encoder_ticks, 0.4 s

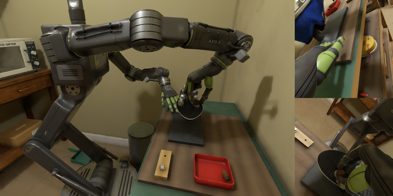R joints 100 20 -115 45 129 -115 -152, 514 -232 169, 0 0 -100, -100 9 0, 13, tips 14 32 124, 24 61 126, 6 60 124, -10 43 56, -22 42 51. L joints 30 30 -44 104 63 -62 -29, 431 39 -4, 5 -15 -99, -30 94 -16, 29, tips 56 -104 74, 26 -141 101, 4 -154 102, -18 -145 97, -40 -123 85. Torso joints 398. Base. Camera 364 -771 400, -5 92 -38, 100 5 -2
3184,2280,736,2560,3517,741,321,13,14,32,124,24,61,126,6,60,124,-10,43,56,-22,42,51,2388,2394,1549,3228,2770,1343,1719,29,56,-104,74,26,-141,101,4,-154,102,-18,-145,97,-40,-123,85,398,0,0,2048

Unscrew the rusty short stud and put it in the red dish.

3214,2422,743,2676,3671,950,756,26,15,26,125,24,67,126,6,67,125,-10,40,63,-21,39,57,2402,2384,1529,3212,2749,1309,1738,13,56,-103,74,26,-143,97,5,-129,122,-18,-145,97,-40,-123,85,398,0,0,2048
